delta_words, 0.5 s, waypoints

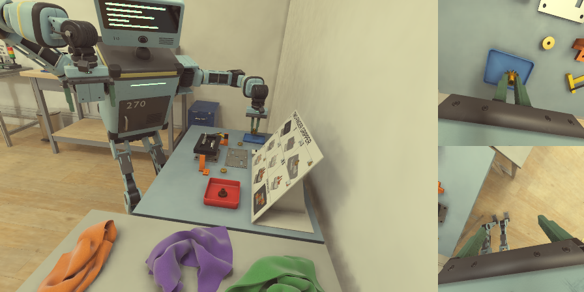R -395 237 720, 0 100 0, -79 0 -61, 110. L 227 461 1163, 0 100 0, -99 0 14, 15. Base. Camera 531, 3 45 89, 100 -7 0

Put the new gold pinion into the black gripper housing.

R right 0 L left 139 up 43 near 117 close 15 B500500500
